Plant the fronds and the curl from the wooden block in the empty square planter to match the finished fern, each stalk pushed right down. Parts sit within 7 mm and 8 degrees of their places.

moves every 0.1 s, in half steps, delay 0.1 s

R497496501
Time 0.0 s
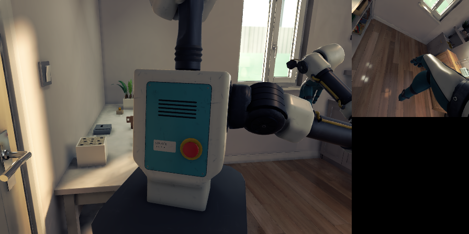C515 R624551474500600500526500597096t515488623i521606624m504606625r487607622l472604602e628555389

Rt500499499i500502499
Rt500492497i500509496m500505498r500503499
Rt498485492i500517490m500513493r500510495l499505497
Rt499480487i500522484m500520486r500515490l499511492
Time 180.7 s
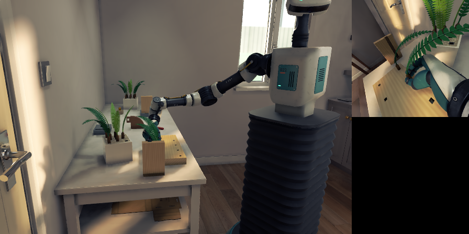C515 R477608535550561439422501437008t515535624i524557626m506559625r490542557l478541551e548559595

R503466499
R502476501
R503486499498500499500
hold
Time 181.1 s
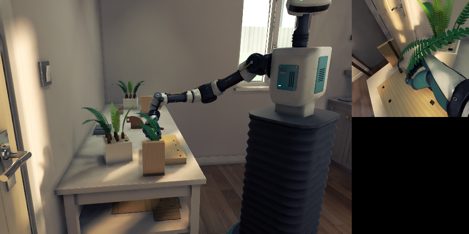C515 R477603535550561439422501437008t515535624i524558626m506559625r490542556l478541551e548557598

R503496499
hold
hold
R495482509504504501500
R483470520506510500500
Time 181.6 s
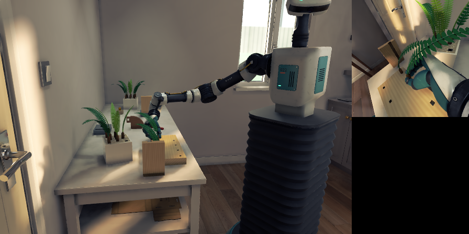C515 R477603535551560438422501437008t515535624i524558626m506559625r490542556l478541551e548556598

R464466541513518500500
R449476555515524500500
R441482565517528499500
R441482565517530499500
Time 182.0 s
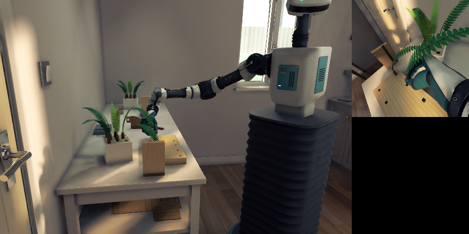C515 R469598543543565437415506448008t515535624i524558626m506559625r490542556l478541551e546551601

R444480556517530499500t502513496i498491497m500493497r500501500
R449476549519530500500
R458476533515526500500
R468476521512520502500
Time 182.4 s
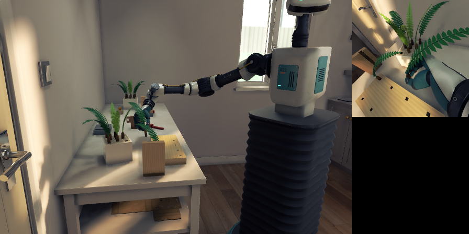C515 R457595554531572438407512466008t515535624i523557626m507558625r490543556l478541551e545547602

R482484509
hold
R504496501500502500500
hold
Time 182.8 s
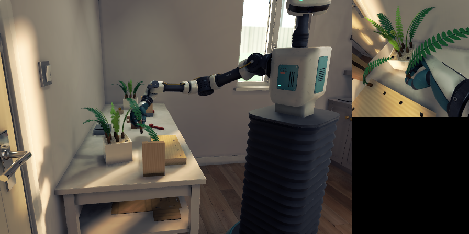C515 R454593556527574439405512473008t515535624i523557626m507558625r490543556l478541551e544547602

R504496499
hold
hold
B502502498
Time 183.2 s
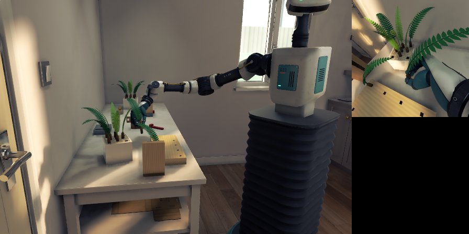C515 R454593556527574438404512473008t515535624i523557626m507558625r490543556l478541551e545547602

B509507491
B520515481
B530522472
B538529465
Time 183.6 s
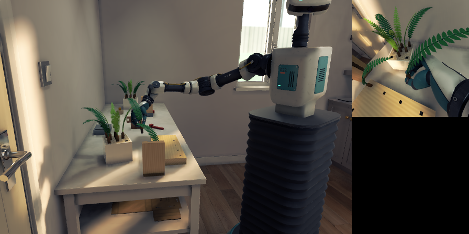C515 R454593557524574437403512477008t515535624i523557626m507558625r490543556l478541551e546547598

B544533459
B547534456
B548534456
B544532459
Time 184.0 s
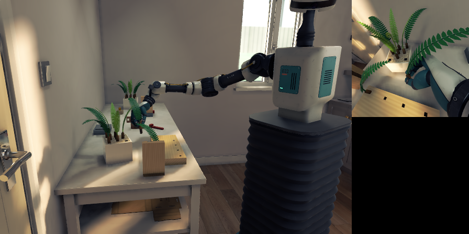C515 R453593555516574435401512489008t515535624i523557626m507558625r490543556l478541551e550547585

B539529464
B531523470
B522516479
B511508489
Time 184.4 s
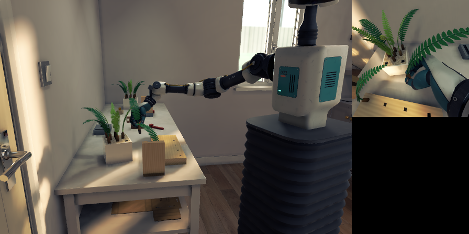C515 R451593555510574434401512499008t515535624i523557626m507558625r490543556l478541551e551547576

B506506494
B508511489
B517522479
B526533468
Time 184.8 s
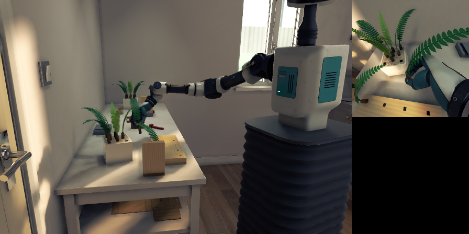C515 R453594557508574433401512502008t515535624i523557626m507558625r490543556l478541551e553547573

B533542461
B537548456
B539549454
B538547454
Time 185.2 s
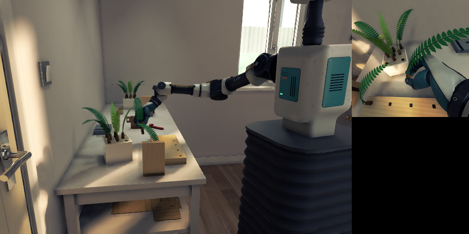C515 R457593551500574433402512513008t515535624i523557626m507558625r490543556l478541551e559547557

R502500507500500500500 B535542458
B528535466
B520526475
B512516485
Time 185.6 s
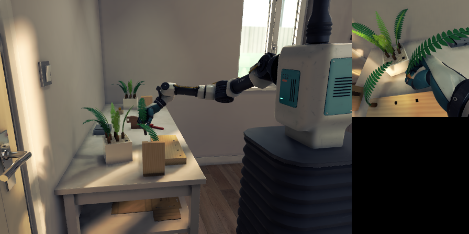C515 R460593549493575434404512524008t515535624i523557626m507558625r490543556l478541551e562547543

R506494500 B506506493
B508505492
B517512484
B528520474
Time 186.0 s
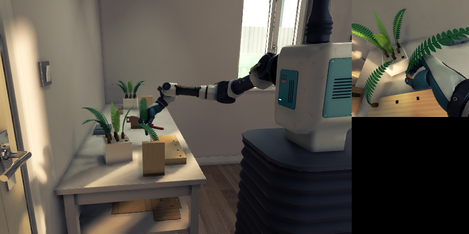C515 R462593551490574434405512527008t515535624i523557626m507558625r490543556l478541551e562547540

B536526467
B543529462
B546531460
B546531458
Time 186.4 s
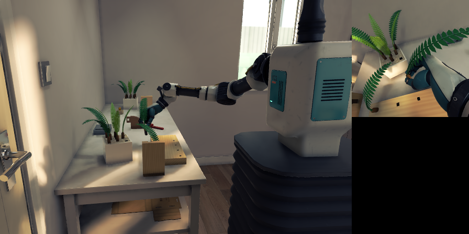C515 R460593549484575435408512537008t515535624i523557626m507558625r490543556l478541551e559547530

B543530460
B538526465
B531521472
B522515480
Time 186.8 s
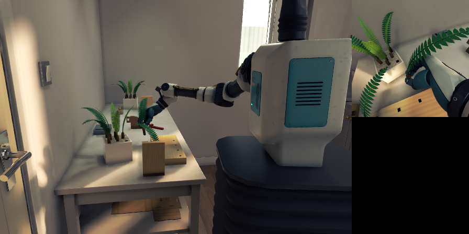C515 R458593550477574437412512547008t515535624i523557626m507558625r490543556l478541551e556547521

B511508489
hold
hold
Rt503513496i499492497m499493497
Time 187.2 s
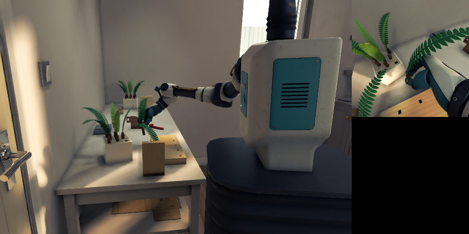C515 R458593551475574438414512549008t515535624i523557626m507558625r490543556l478541551e555547520

hold
R496496492
hold
hold
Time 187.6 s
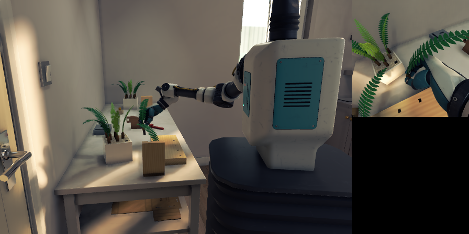C515 R458593551475574438414512549007t516535624i524557626m506557625r490543556l478541551e555547519

hold
hold
hold
hold
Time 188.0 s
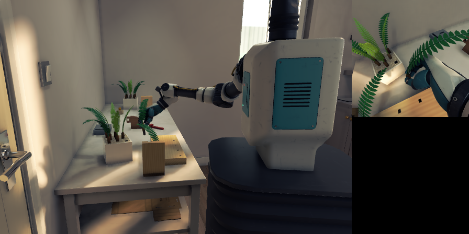C515 R458593551475574438414512549007t516535624i524557626m506557625r490543556l478541551e555547519

R485482487499506502500
R467470479498512506500
R442458471499518510500
R427456471500524515500
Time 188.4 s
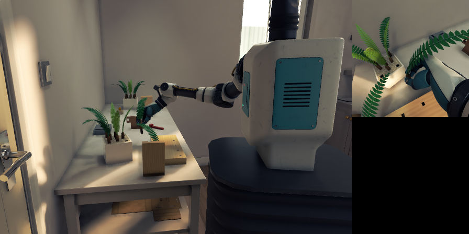C515 R452589549469573439417510554007t516535624i524557626m506557625r490543556l478541551e555548519

R427466471501524515500
R441482475501518515500
R462494482503512511500
R476496488501506509500
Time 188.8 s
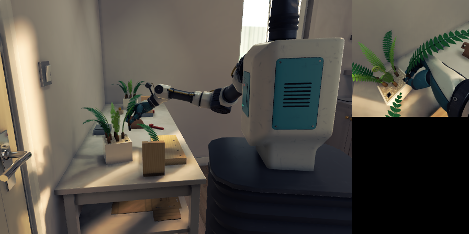C515 R440585544455570445424502564007t516535624i524557626m506557625r490543556l478541551e552554515

R492496493501504504500
Rt501513495m500495497
hold
hold
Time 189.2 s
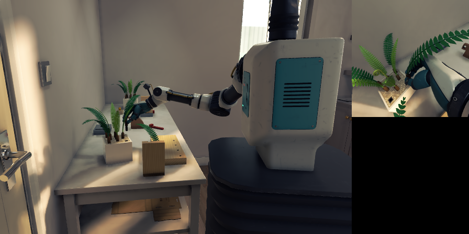C515 R438585544453569445425501566007t515535624i524557626m506557625r490543556l478541551e551555515

hold
hold
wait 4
R495496490
R487498481503500499500
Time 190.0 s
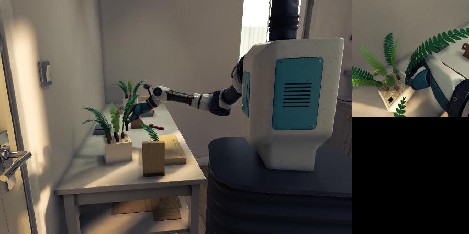C515 R438585544453569445425501566007t515535624i524557626m506557624r490543556l478541551e551555514

R483502476
R483508476504500499500
R488512484
R495512490
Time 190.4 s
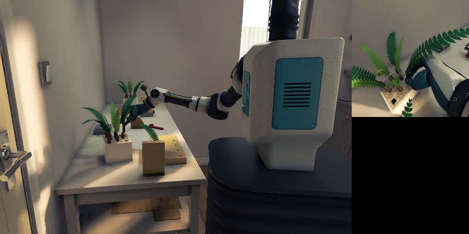C515 R435587540453571447425500566007t515535624i524557626m506557624r490543556l478541551e548559511

R499512496
R501512496
R501510496
R503508499
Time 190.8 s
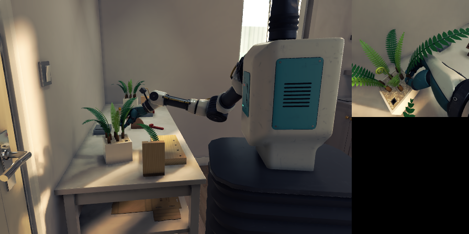C515 R434590540453571447425500566007t515535624i524557626m506557624r490543556l478541551e547561510

R503506499
R503504499
R501502496
hold
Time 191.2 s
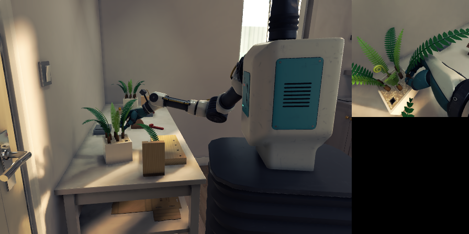C515 R435592540453571447425500566007t515535624i524557626m506557624r490543556l478541551e547561510

hold
Rt501513496m499496498
hold
R503500497
R503508497
R503516497
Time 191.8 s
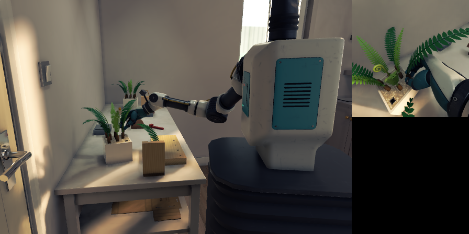C515 R435593540453571447425500566007t515535624i524557626m506557624r490543556l478541551e547562509

R501518498
R501516498502500501500
R503512499
R503508497
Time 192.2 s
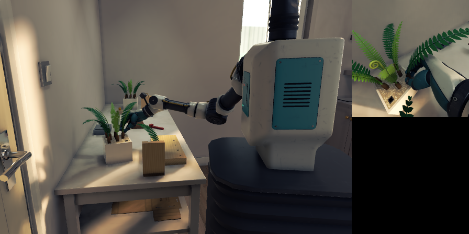C515 R434597540453571447425499566007t515535624i524557626m505557624r490543556l478541551e546563508

hold
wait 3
Ri498491496m500496499
hold
hold
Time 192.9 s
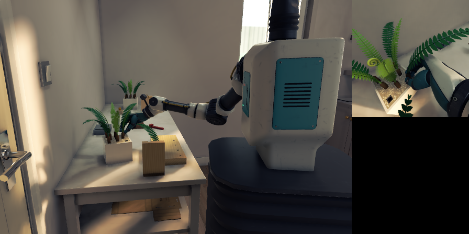C515 R435597540453571447425499566007t515535624i524557625m506558624r490543556l478541551e546563508

Rt501506498i499495498m500498499
Rt500501500i500500501m500500499
Rt500498500i500502500m500502500
Rt500496500i500504500m500504500
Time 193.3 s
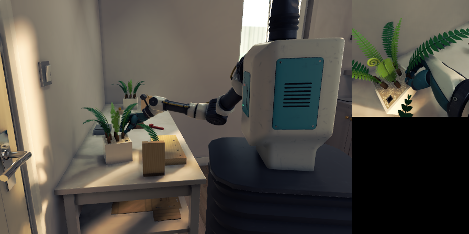C515 R435598540453571447425499566009t515534624i525558626m506558624r490543556l478541551e546563508

R501496498t500493500i500509499m500508500r500499502l500499501
Rm500508501r500500504l501498505
Ri499505500m500504501r500499504l500499504
Rr500499503
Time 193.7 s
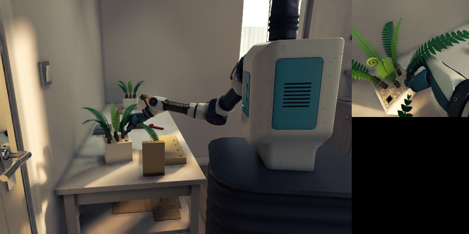C515 R435598540453571447425499566024t515528624i524567625m506566625r490543559l478540554e546563508

R504490499m501500500r500497504l500500503
R510482503r500498505l500500503
R515472511r500499503
R521462519r500500502l501500502
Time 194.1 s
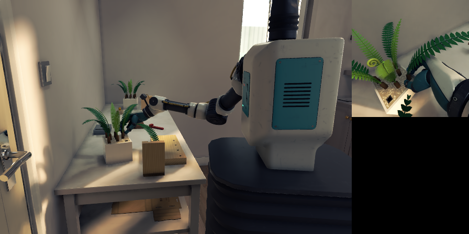C515 R435596540453571447425499566025t515527624i523567625m507567625r490540564l478540557e548562510

R531470522499498496500
R545490518497492491500
R553522504494484486500l500499501
R559552487493476483500
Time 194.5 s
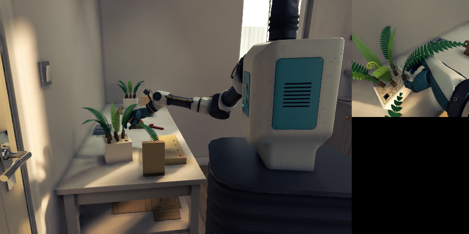C515 R442593544458572445423503563025t515527624i523567625m507567625r490540566l479540559e552556514

R562570469490468484500
R563570461488464486500
R564558464488464490500
R569540469489462494500
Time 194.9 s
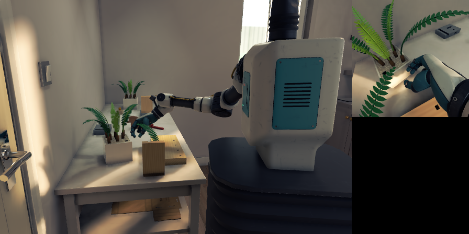C515 R454606539477571434412515546025t515527624i523567625m507567625r490540566l478539560e552557514

R566520477490462499500
R561502480491462501500
R551488478492462504500
R546482475493462508500
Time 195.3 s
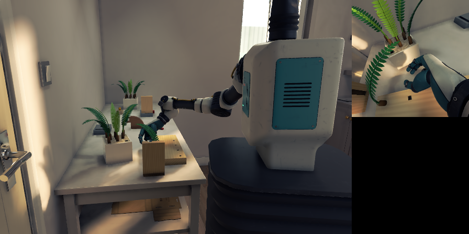C515 R466610535495567426404517522025t515527624i523567625m507567625r490540566l478539560e552555515

R541480469493462510500
R541482463494462513500
R538486460493466515500
R532488460494474513500
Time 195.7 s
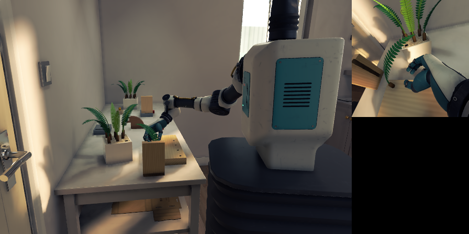C515 R475607529509564424401510497025t515527624i523567625m507567625r490540566l478539560e552554515

R523492467493482508500
R516492478496490505500
R509494486497494503500
hold
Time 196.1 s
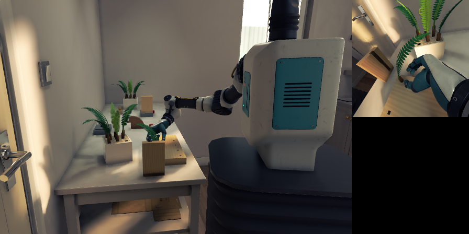C515 R479606524514562423401505486025t515527624i523567625m507567625r490540566l478539560e554554516

hold
hold
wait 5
R503506484
R505516472
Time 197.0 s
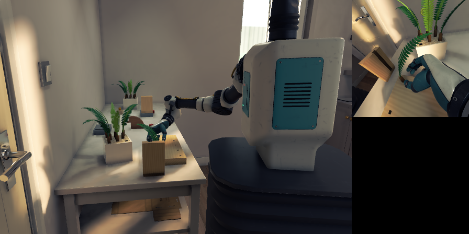C515 R479606523514561422401504485025t515527624i523567625m507567625r490540566l478539560e554554515

R508524463
R508526463501500503500
R509522465
R507518471
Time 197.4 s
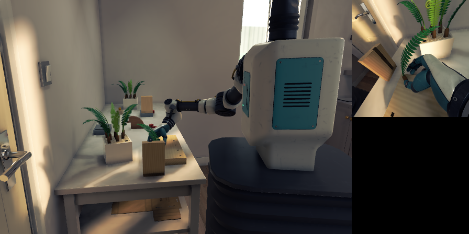C515 R480611517514562423401503485025t515527624i523567625m507567625r490540566l478539560e558557515

R504510480
R502506488
hold
R501498496
